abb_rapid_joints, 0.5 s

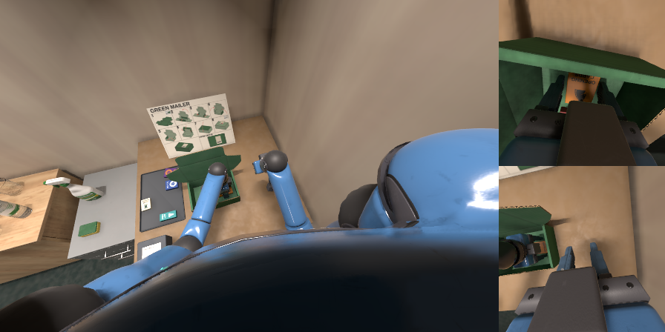R joints -8 -10 135 -3 -99 6, 429 -179 213, 44 1 -90, 1 -100 0, 32. L joints -29 11 79 0 -90 -60, 450 10 17, -1 0 -100, -100 -2 1, 64. Torso joints 761. Base. Camera 93 -20 869, 47 -15 -87, -30 -95 0
T_ROB_R: MoveAbsJ [-7.9,-10.1,135.3,-3.1,-99.4,5.8], vmax, fine, tool0;
T_ROB_R: g_MoveTo 31.8;
T_ROB_L: MoveAbsJ [-29.0,11.3,79.0,0.2,-90.5,-59.9], vmax, fine, tool0;
T_ROB_L: g_MoveTo 63.9;
Set_torso [760.7];
Set_base [0.0,0.0,0.0];

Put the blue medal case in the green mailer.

T_ROB_L: MoveAbsJ [-28.7,11.3,93.4,0.2,-104.8,-60.1], vmax, fine, tool0;
